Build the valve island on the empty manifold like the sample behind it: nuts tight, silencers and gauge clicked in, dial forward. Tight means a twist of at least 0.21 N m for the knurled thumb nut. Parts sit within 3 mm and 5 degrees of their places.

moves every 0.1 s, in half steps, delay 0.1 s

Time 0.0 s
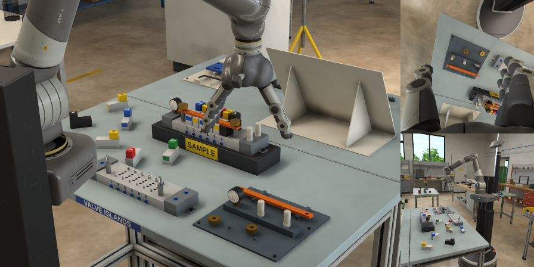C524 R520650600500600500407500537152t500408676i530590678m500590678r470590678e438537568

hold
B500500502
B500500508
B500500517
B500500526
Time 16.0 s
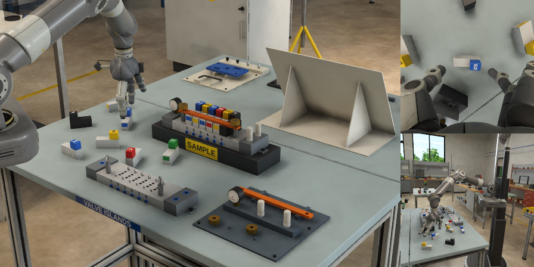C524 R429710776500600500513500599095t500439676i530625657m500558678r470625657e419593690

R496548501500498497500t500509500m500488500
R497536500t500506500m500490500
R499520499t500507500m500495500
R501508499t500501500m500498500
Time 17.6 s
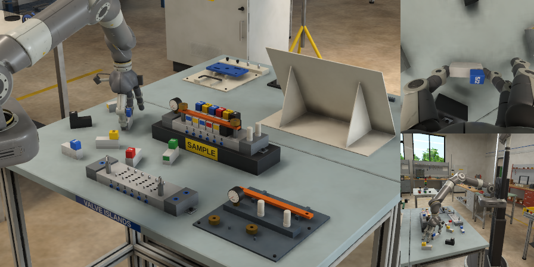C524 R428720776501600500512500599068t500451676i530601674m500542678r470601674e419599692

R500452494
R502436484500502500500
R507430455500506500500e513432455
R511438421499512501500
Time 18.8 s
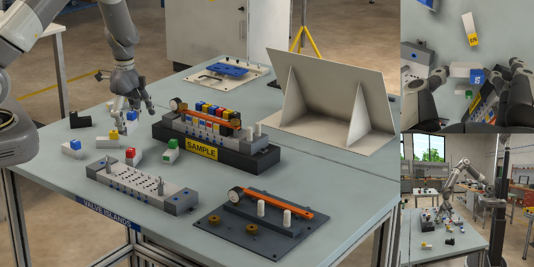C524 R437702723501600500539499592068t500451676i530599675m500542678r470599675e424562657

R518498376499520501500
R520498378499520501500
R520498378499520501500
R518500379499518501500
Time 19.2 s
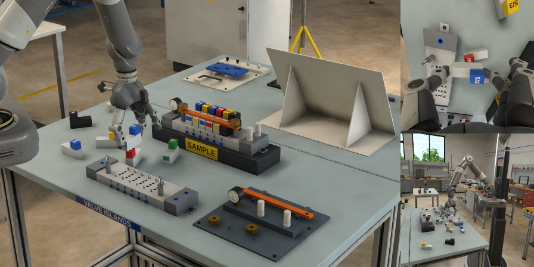C524 R441702696500600501553499585068t500451676i530599675m500542678r470599675e422553642

R516504386499518501500
R516508397499516501500
R512518423499512501500e507498466
R509524448499508499500e515506484
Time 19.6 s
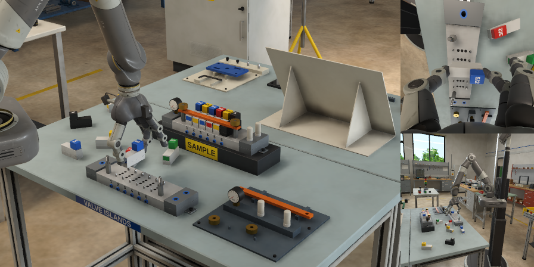C524 R445703672500600501563500578068t500451676i530599675m500542678r470599675e420548630

R504524475e514510500
R502518493e511510509
R500508500499500501500e505506509
Re500502506
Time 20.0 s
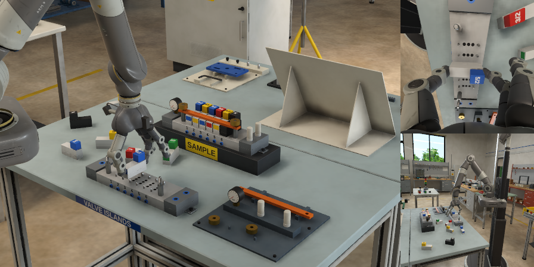C524 R446708667500600500565500576068t500451676i530599675m500542678r470599675e423550628

R500500500
hold
hold
R500498500
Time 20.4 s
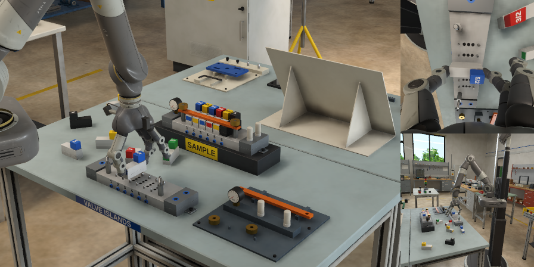C524 R446708667500600500565500576068t500451676i530599675m500542678r470599675e423550629

hold
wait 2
R504502502
R507506502500502500500
R507510502
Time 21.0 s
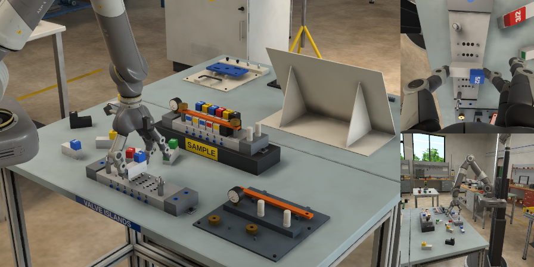C524 R446708667500600500565500576068t500451676i530599675m500542678r470599675e423551629

R503510500
R500510500
R499510499
R499510499
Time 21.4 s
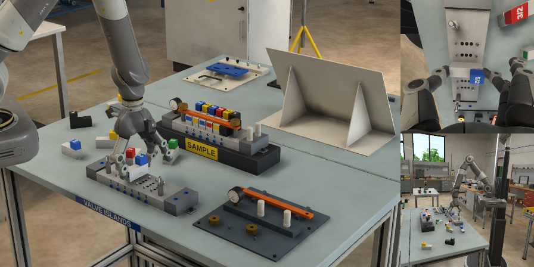C524 R447711667500600500566500575068t500451676i530599675m500542678r470599675e425552630

R500510500
R500510500
R500506500
hold
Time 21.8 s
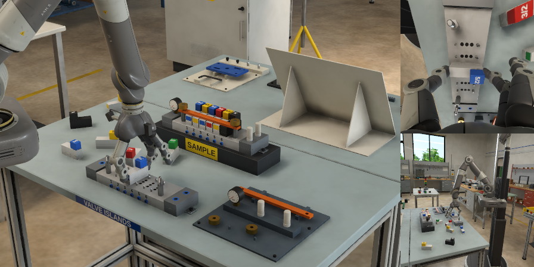C524 R447713667500600500566500575068t500451676i530599675m500542678r470599675e426554632

hold
R500504500t500510499m500486498
Rt500501500m500499500
R500502500t500498500m500501500
R500496500t500497500m500502500
R500486500t500496500m500503500
R500474500t500493500i500507496m500510500r500507496
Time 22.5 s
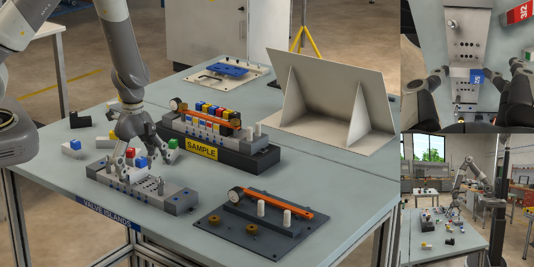C524 R447712667500600500566500575073t500448676i530599675m500544678r470599675e426553632

R498456507t500486500i500515491m500516500r500515491
R495442521501502501500t500491500i500515490r500515490
R490444553504504502500i500513491r500513491
R483456587506506503500i500510492r500510492
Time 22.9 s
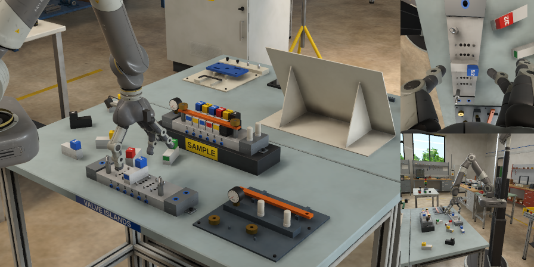C524 R446702671500600501567500575098t500438676i530613667m500559678r470613667e420548628

R478476608504508504500i500510492r500510492e505508531
R478494617507508504500
R478500620507508504500i500504496r500504496
R476500621508508503500
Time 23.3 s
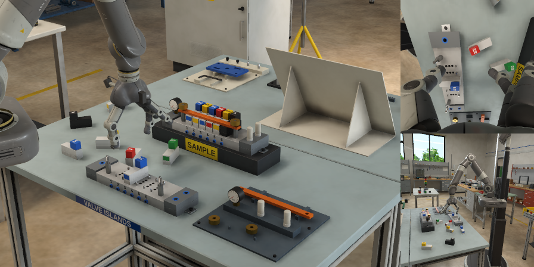C524 R441697695497600505571499571099t500437676i530624658m500560678r470624658e420549634

R475500622508508503500i500501499r500501499
R475500619508508503500i500505496r500505496
R476500618508508503500i500505496r500505496
R476500618508508503500i500502498r500502498
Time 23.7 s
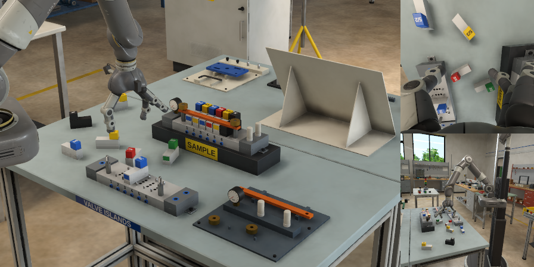C524 R436697722495599510575497566100t500437676i530624658m500560678r470624658e422555648

R478500620510508502500e507538557
R478500620510508502500i500501499r500501499
R476500618510508502500
R475500619510508502500
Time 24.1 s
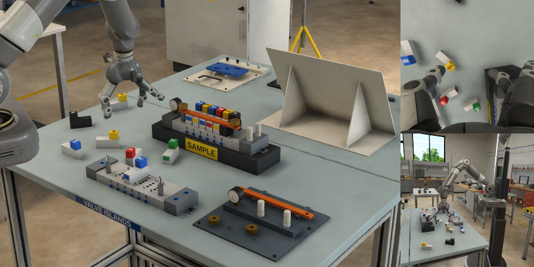C524 R430697748493599516579496561100t500437676i530623659m500560678r470623659e423564661

R476500621510508502500
R478498620510508502500i500502498r500502498
R476498618510508502500
R476500618510510502500
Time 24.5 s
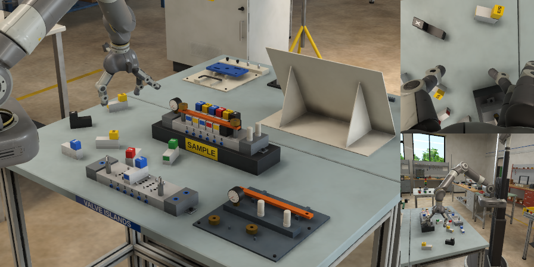C524 R425697775492597522583494555100t500437676i530623658m500560678r470623658e420574676

R476502621508510500500
R478502620510508499500e471570563
R479512610510508499500
R484524594508506500500
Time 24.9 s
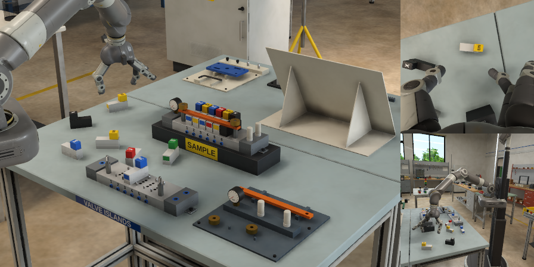C524 R419698801493596528587492549100t500437676i530623659m500560678r470623659e414588691

R489536565508504500500
R495542535
R501532513
R503520503
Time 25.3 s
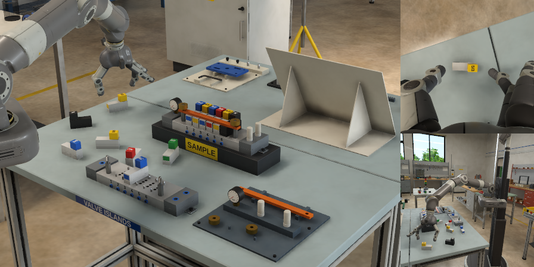C524 R417706813493595531588491547100t500437676i530623659m500560678r470623659e408603700

R503510500
hold
hold
hold
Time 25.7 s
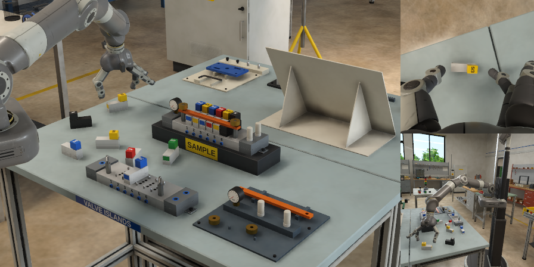C524 R417708813493595532588491547100t500437676i530623659m500560678r470623659e408606701

hold
R496520498t500504500i500502498m500495500r500502498
R493540498t500512500m500487500
R493552498
R497548500t500509500m500487500
